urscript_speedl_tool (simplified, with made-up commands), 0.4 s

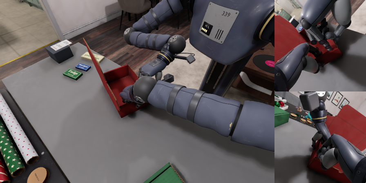R 21 437 380, -23 91 -34, -82 -37 -44, 0, tips 21 44 80, 17 46 124, 6 44 74, -10 40 66, -22 38 60. L -28 481 346, 1 100 -2, 52 -3 -85, 9, tips 16 -38 122, 24 -61 125, 6 -62 124, -10 -43 56, -22 -42 51. Base. Camera 526, -4 75 66, 100 5 0

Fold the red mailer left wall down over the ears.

right: speedl(in_tool([0.000, 0.000, -0.003, 0.00, 0.00, 0.00]), a=5)
right: rq_move(255)
right: set_thumb([0.000, 0.000, 0.000])
right: set_index([0.002, 0.002, 0.001])
right: set_middle([0.000, 0.000, 0.000])
right: set_ring([0.000, 0.000, 0.000])
right: set_little([0.000, 0.000, 0.000])
left: speedl(in_tool([0.000, 0.000, 0.000, 0.00, 0.00, 0.00]), a=5)
left: rq_move(255)
left: set_thumb([0.000, 0.000, 0.000])
left: set_index([0.000, 0.000, 0.000])
left: set_middle([0.000, 0.000, 0.000])
left: set_ring([0.000, 0.000, 0.000])
left: set_little([0.000, 0.000, 0.000])
set_base([0.000, 0.000, 0.000])
